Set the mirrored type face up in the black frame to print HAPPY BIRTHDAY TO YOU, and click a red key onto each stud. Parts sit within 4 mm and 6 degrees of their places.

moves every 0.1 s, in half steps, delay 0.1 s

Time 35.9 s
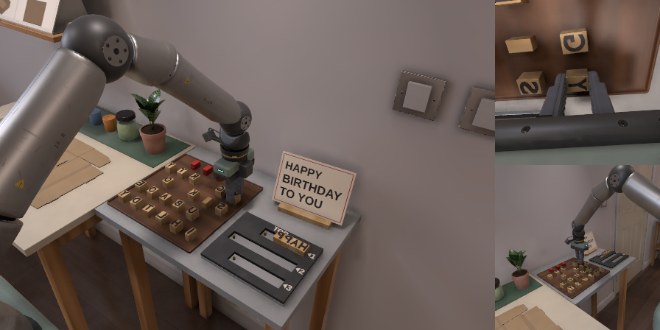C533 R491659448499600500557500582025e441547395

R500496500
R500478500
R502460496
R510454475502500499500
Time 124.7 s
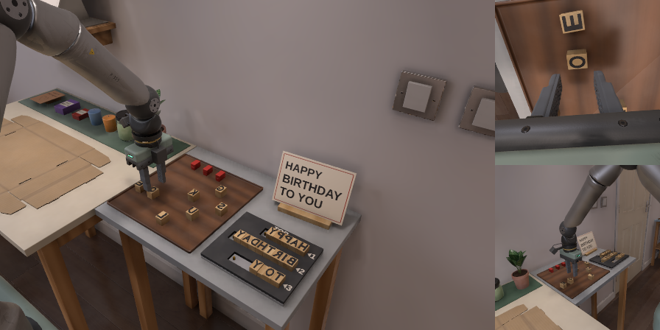C533 R438652452500600499561500579038e407532393

R494508506503500501500e508502502
R498504501
hold
hold
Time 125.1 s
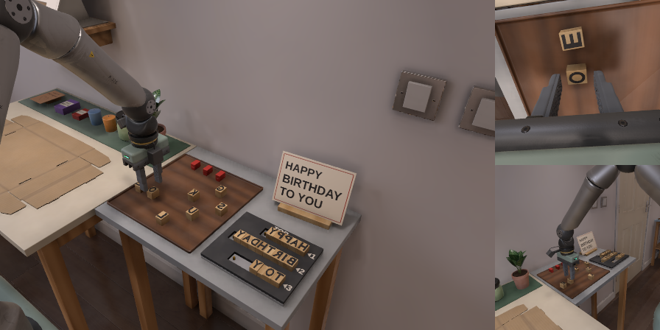C533 R437654453500600500561500579038e408533393

R500512500500498500500
R500524500
R500526500
R499520498
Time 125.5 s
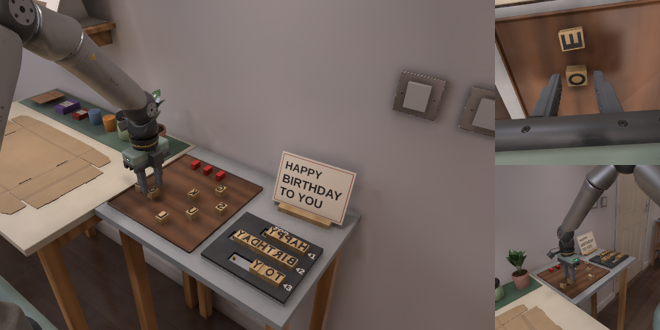C533 R437657453500600500561500579038e409535395

R500512500
hold
hold
R500500500500500500462
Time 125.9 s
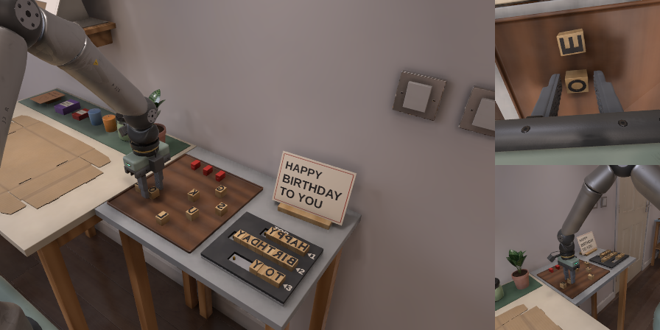C533 R437659453500600500561500579038e409535396

hold
hold
hold
R500496500
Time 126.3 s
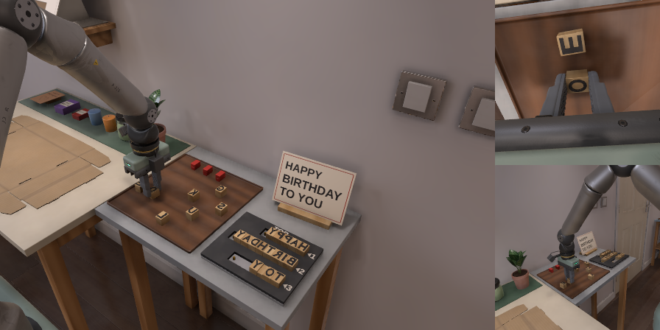C533 R437659453500600500561500579025e409535396

R500478500
R504460495
R520454480
R539458461
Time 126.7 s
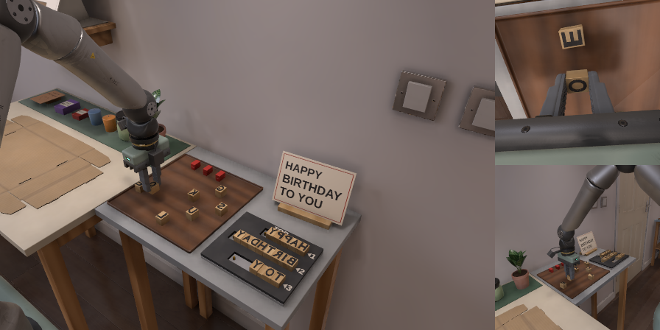C533 R439652451500600500561499579025e409531392

R559472443502498499500
R571488430
R578496426502500499500
R577498424502500499500
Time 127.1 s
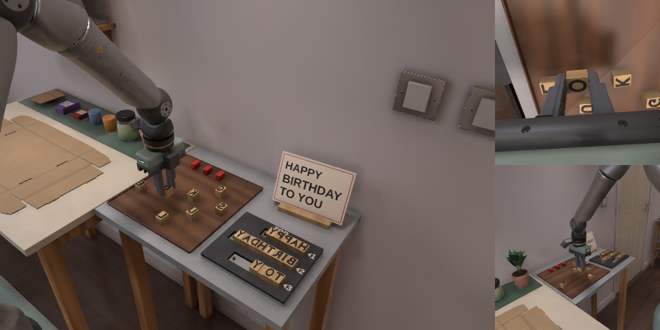C533 R453648436501600502560498580025e416525383

R575500425502500499500
R578500426502500496500
R577500424
R575500425502500499500
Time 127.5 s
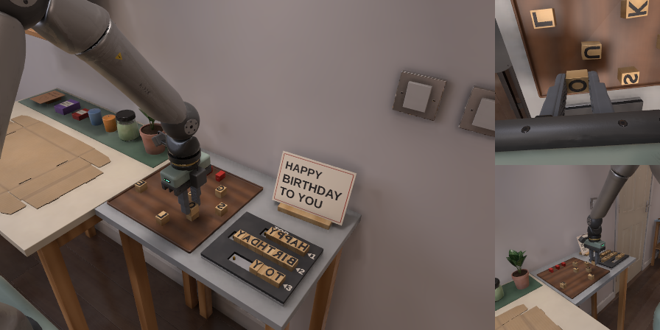C533 R471648419503600503560496580025e425522376

R577500427502500499500
R577500424
R577500424501498497500
R575504428
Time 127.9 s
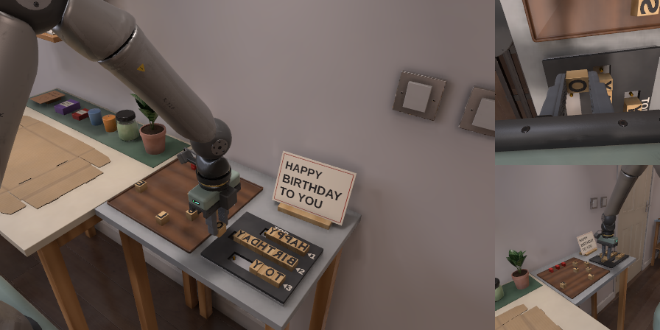C533 R488648403504600505559494580025e434522369

R561508439502500499500
R547510455503500498500
R529510472
R515510486
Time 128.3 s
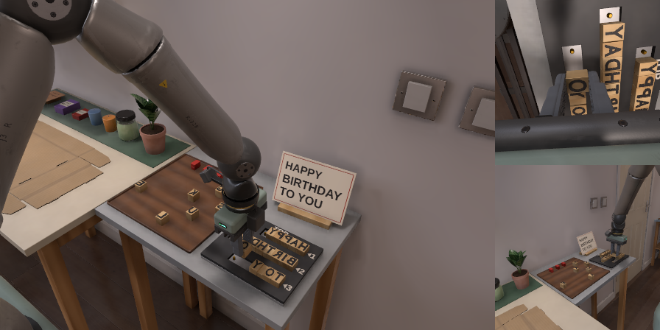C533 R498650392505600506559492580025e441523365

R507508496
hold
hold
hold
hold
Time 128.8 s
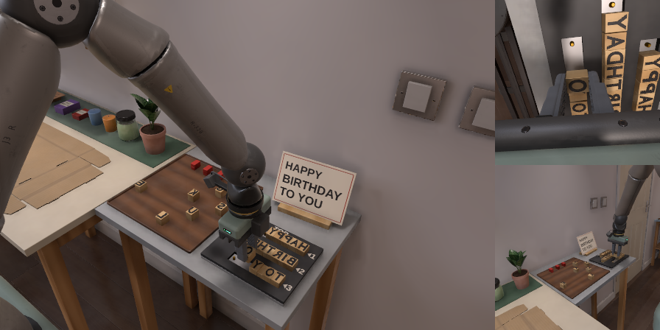C533 R499651392505600506559492580025e442524365

R499516498
R499530498
R501528497
R501518494
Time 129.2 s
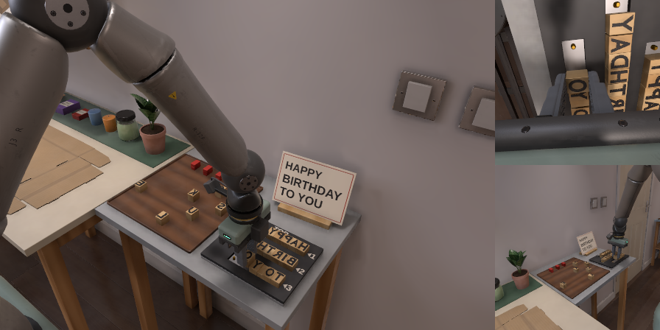C533 R499655391505600506559492580025e444525366

R501514497493500504500
R501512502488500510513
R501508502491500508500
R502500499497500502500
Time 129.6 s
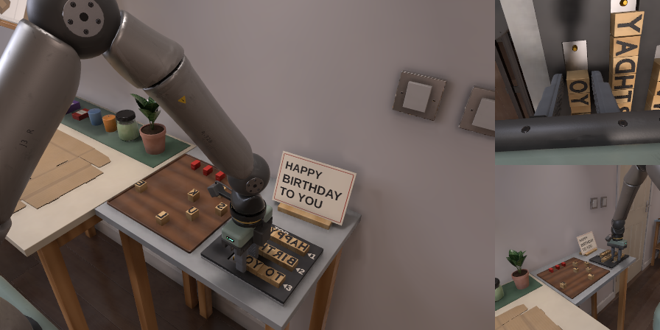C533 R500658391500600501559500581038e447529370

hold
R501498502
R500484500
R496468505
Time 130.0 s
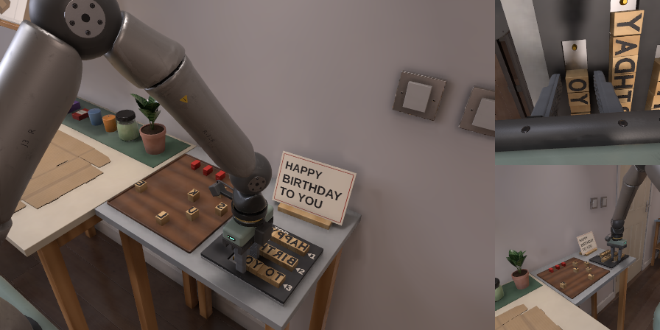C533 R500658391500600500559500581038e447529370

R477464524500502500500
R461470547
R451480558500502500500
R447492562
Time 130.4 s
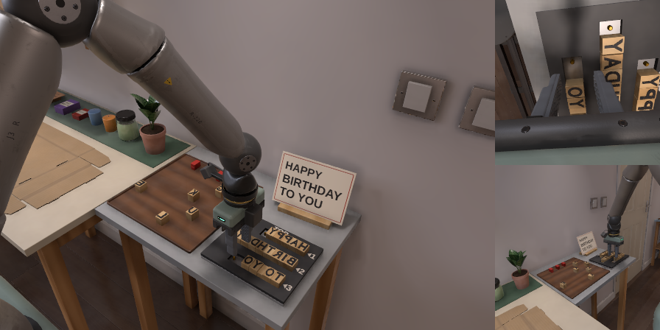C533 R492650400500600500560500580038e438525371

R447498565500502500500
R447500565500504500500
R446500564
R446502564500502500500
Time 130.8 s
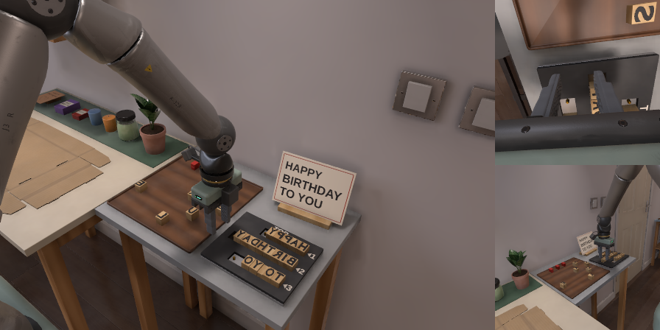C533 R480650414500600500562500579038e430525377

R446502564500502500500
R447504562500502500500
R452508555500502500500
R460512545500502500500
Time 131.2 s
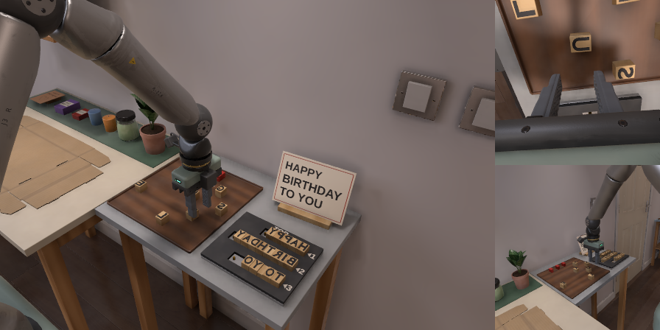C533 R469651427500600500563500578038e424527383

R476514530
R489514516501502502500
R494508506
R498502501
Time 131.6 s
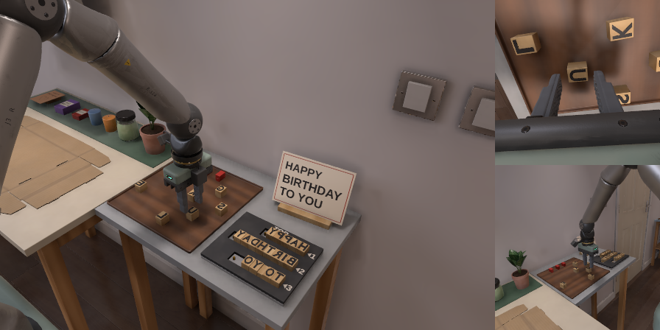C533 R465654432500600500564500577038e423529386

hold
hold
R500512500
R501526502500498500500
R503528501
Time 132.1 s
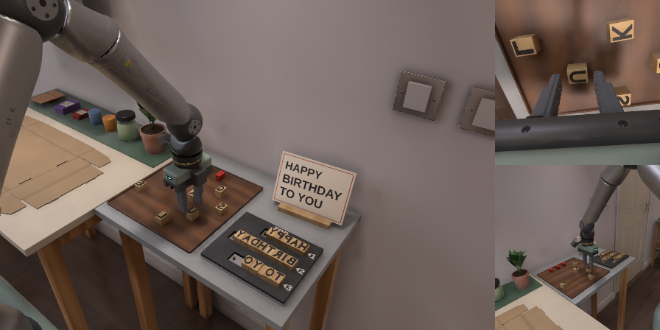C533 R465656432500600500564500577038e424531388

R500520500
R500510500
R500504500
R500500500
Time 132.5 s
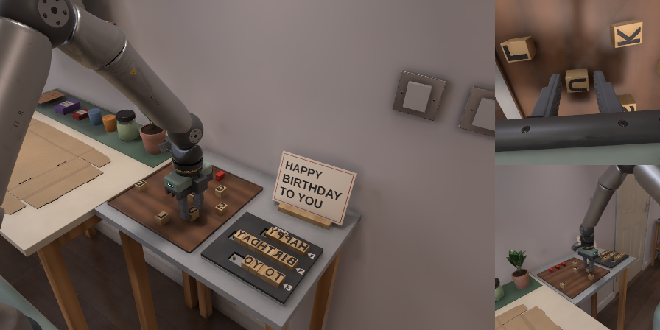C533 R465659432500600500563500577038e425532389

R500500500500500500462
hold
hold
hold
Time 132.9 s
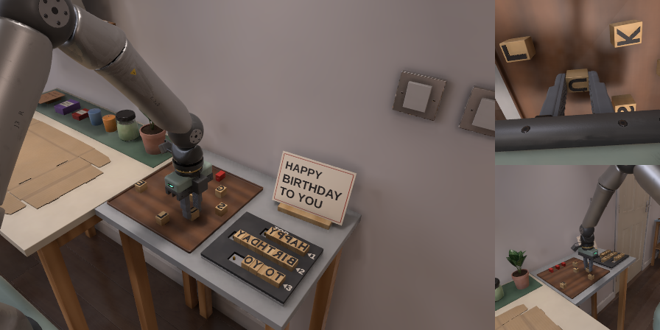C533 R465659432500600500563500577025e425532389

R500496500
R500478500
R502460496
R515454479502498499500
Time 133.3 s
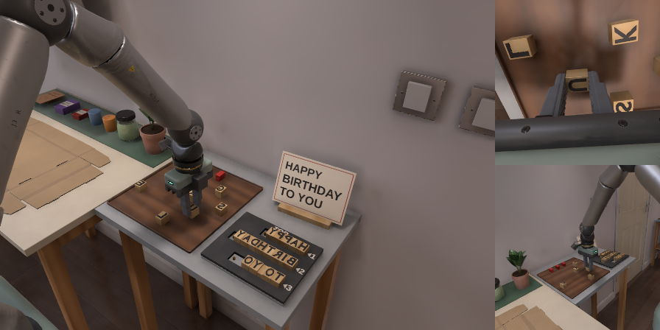C533 R466655432500600500563500577025e423530387

R532458458502498496500
R548472438502498496500
R557488430503498498500
R561498425503498498500
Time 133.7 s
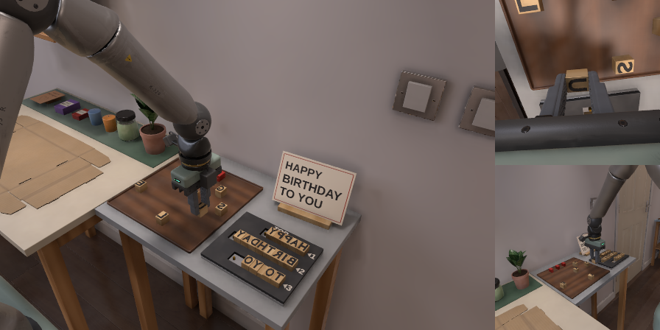C533 R475648419502600502562497578025e427524377

R562500422502498499500
R560500423502496499500
R559502426503496498500
R550506437502498496500
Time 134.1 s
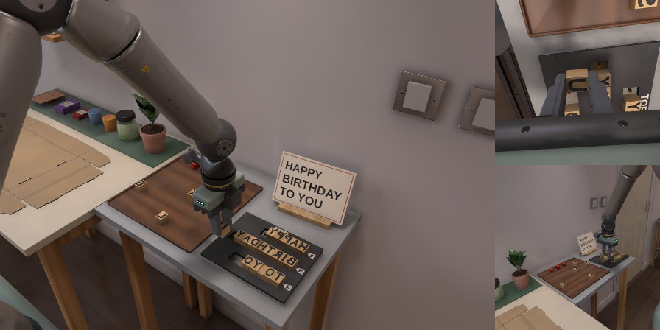C533 R489648402503600505560494580025e435522369

R538510452502498496500
R525512469
R515512483
R506508494
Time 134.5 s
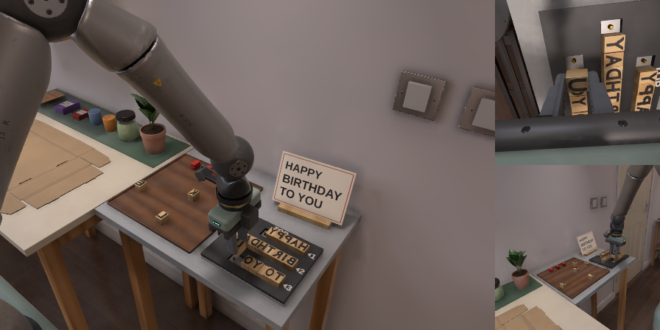C533 R495651395505600506559492580025e439523367

hold
hold
hold
R502516499
R502530499
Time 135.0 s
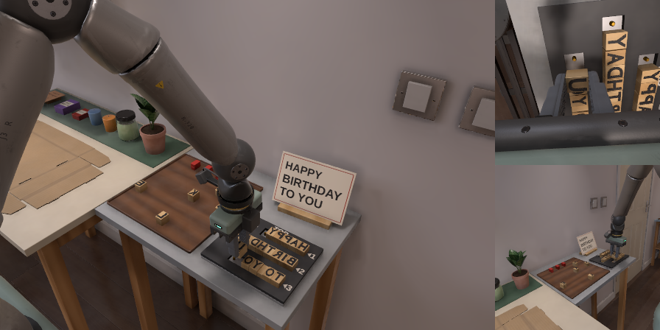C533 R495652394505600506559492580025e440524367

R502528496
R500518496
R501514497494500506500
R503512501488500510513
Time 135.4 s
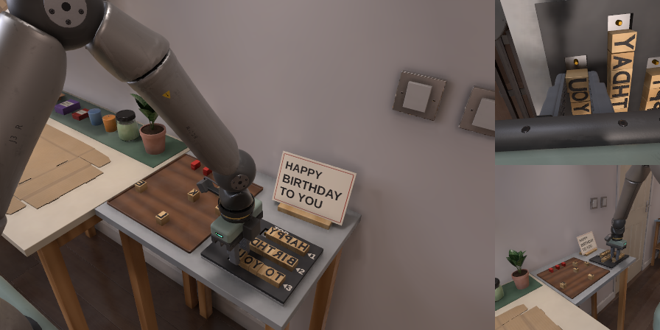C533 R495657394504600506559493580025e443527370

R501508502490500507500
hold
hold
R500496500
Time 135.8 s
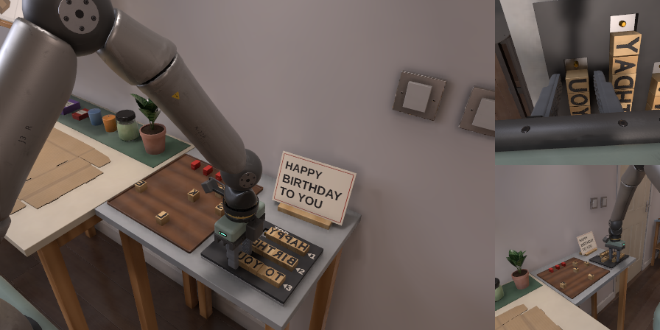C533 R496658394500600500559500581038e444529372

R500482500
R499468506
R493464530
R487470558
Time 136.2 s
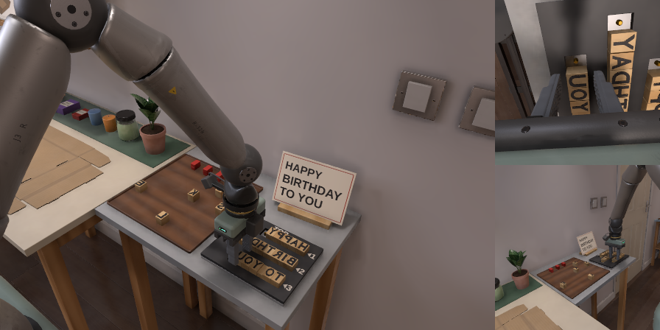C533 R495654395500600500559500581038e440526372

R485482581500498500500
R483492592
R481498596
R481500596
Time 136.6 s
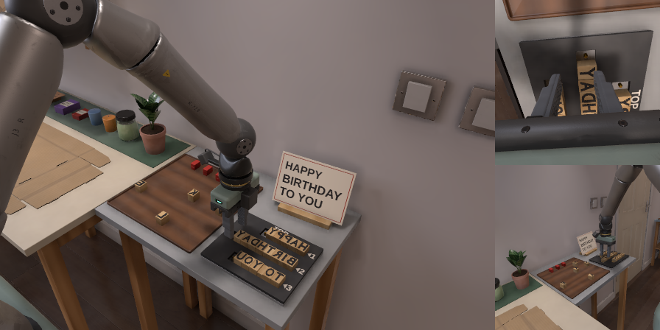C533 R492650413500600500558500581038e436529380

R483502595
R483500595
R480500594
R480500594
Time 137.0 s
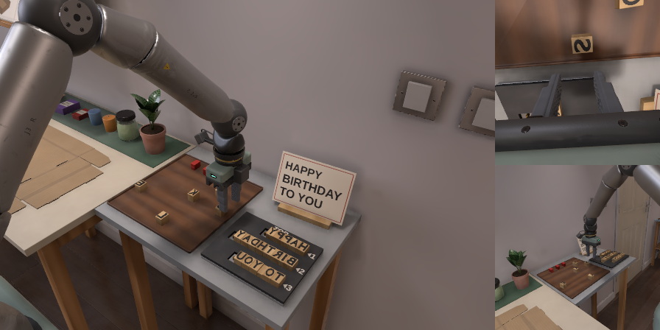C533 R488650434500600500558500581038e434536389

R483500595
R483500595
R481502593
R480506591
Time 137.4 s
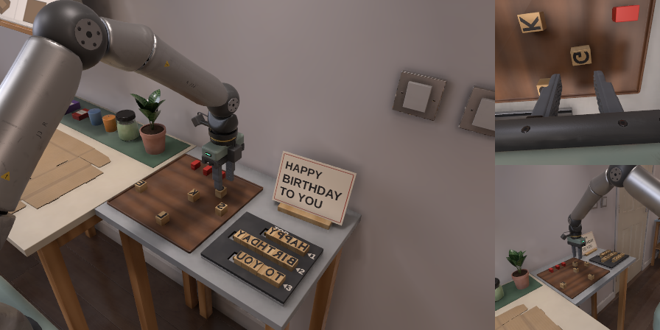C533 R483650456500600500558500581038e432546399

R486510578
R490512561502498499500
R493512538
R496512519
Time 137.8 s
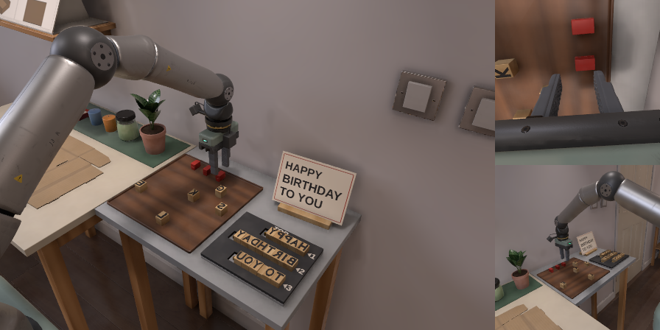C533 R480652471500600500558500582038e432555406

R498508508
hold
hold
hold
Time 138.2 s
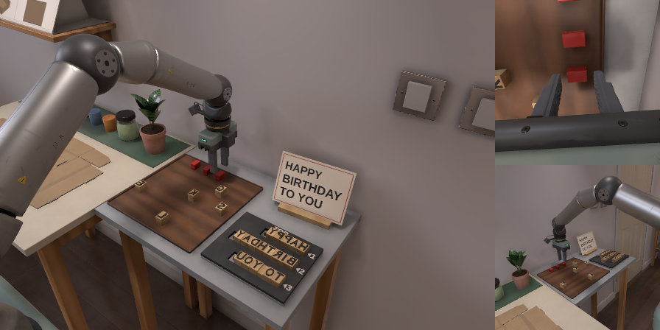C533 R480653473501600500558499582038e432557406

R500514500500502500500
R500526500
R500528500498502501500
R500520500
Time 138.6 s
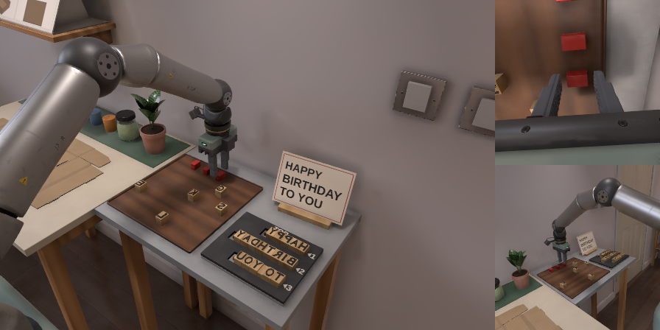C533 R480658473500600500559500581038e432559407

R500510500
hold
R500500500
R500500500500500500462
hold
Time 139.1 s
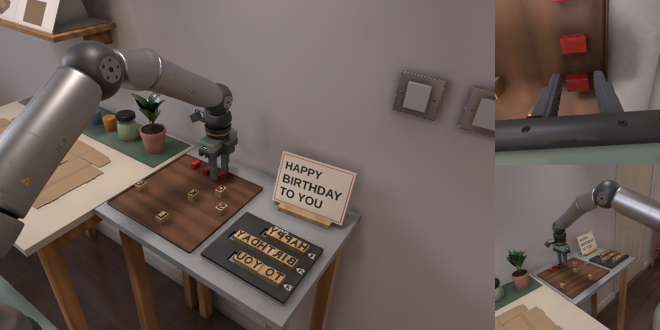C533 R480659473500600500559500581038e432560408

hold
hold
R500496500
R500480500
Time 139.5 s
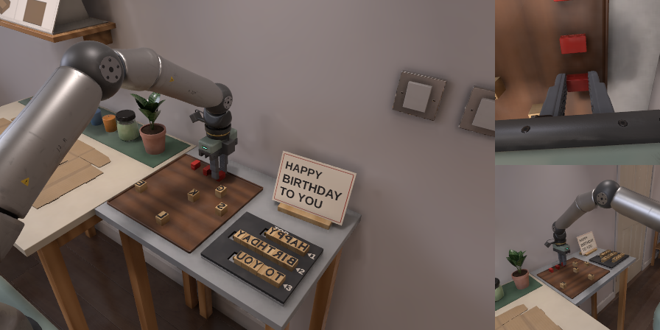C533 R480659473500600500559500581025e432560408

R502460496
R507454474502500499500
R511458447503500498500
R518472429505500497500
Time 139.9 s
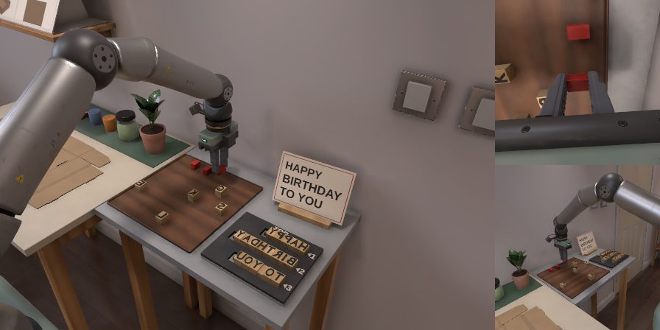C533 R481650467501600501559498581025e431550403

R523486418503500498500
R528496415503500498500
R531500418503500498500
R533500419502500496500e521464455
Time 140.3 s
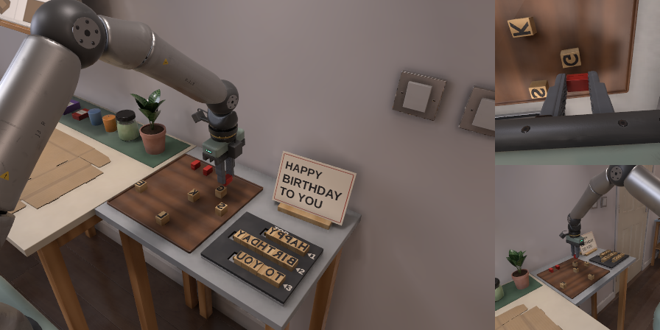C533 R487648449503600505559494581025e433539393

R537500421502500496500e521468455
R542500421503500498500
R546500423503500498500
R550500427503500498500
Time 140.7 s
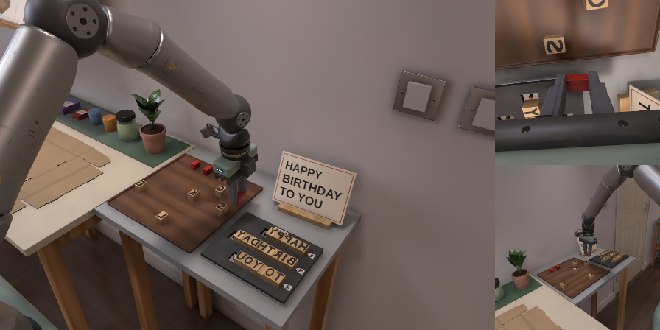C533 R496648431505600507559491581025e438533383

R551502431503500498500
R547508444503500498500
R541510457503500498500
R529512472503500498500
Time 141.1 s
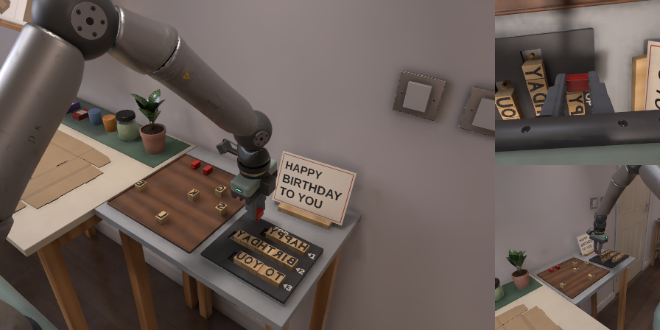C533 R507650419507599510558488580025e445532377

R516512485
R506506494
hold
hold
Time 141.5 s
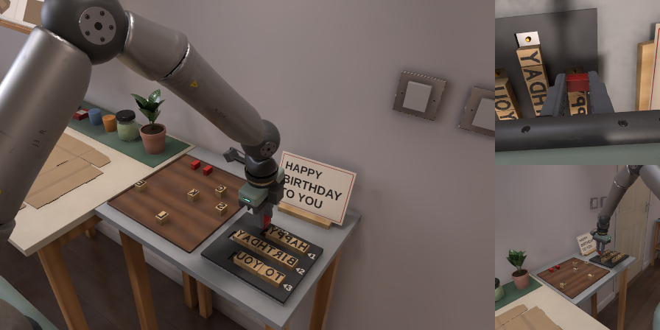C533 R509651417508599511558487580025e446532376

R502516499
R503530498
R501530494
R498520494498500501500
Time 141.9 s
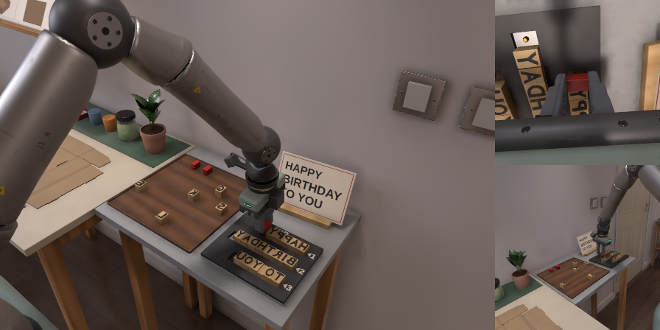C533 R509656416507599511558487580025e449535377

R500516500488500508500
R502516503478500514500
R501518502483500511500
R502518499
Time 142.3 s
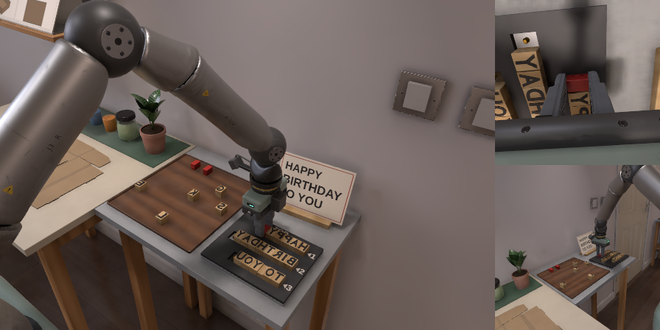C533 R509658416500600500559500581025e450540383

R502520499
hold
R502510499
R502498499
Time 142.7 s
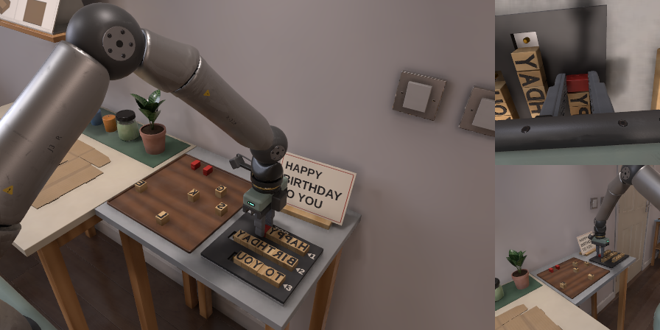C533 R509658416500600500559500581025e450540383

R502496499
hold
hold
R500500500
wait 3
R500500500500500500513
hold
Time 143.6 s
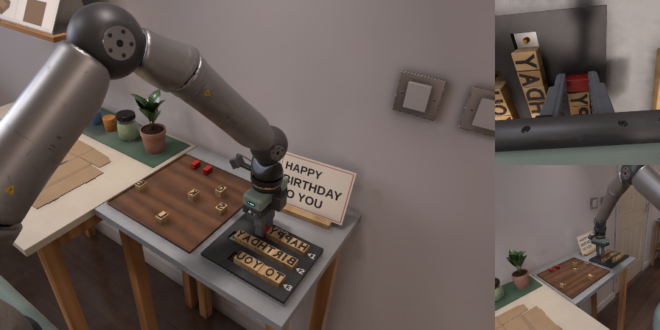C533 R509658416500600500559500581025e450540383

hold
hold
R500492500
R502476499
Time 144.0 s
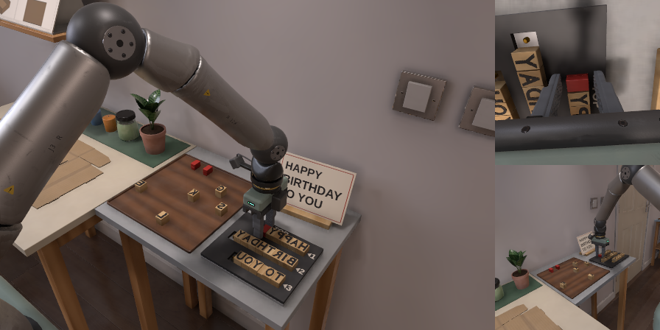C533 R509657416500600500559500581038e449540382

R493462507
R471462526
R450472549
R436486567
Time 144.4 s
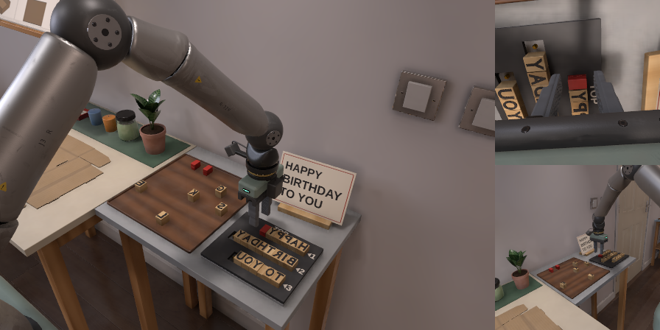C533 R504650422500600500559500581038e444536383

R429496579
R431500585
R438500588
R442500590
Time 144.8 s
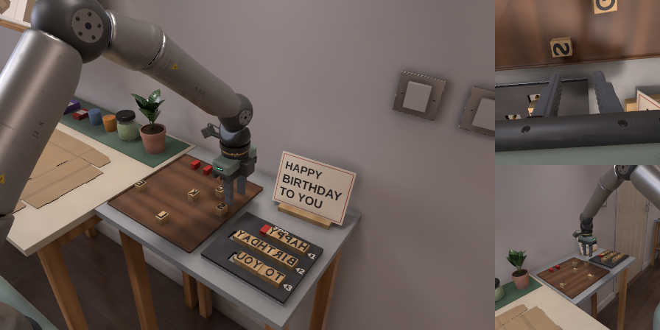C533 R489649440500600500559500581038e435537390

R445500592
R450500596
R456502598
R460504600
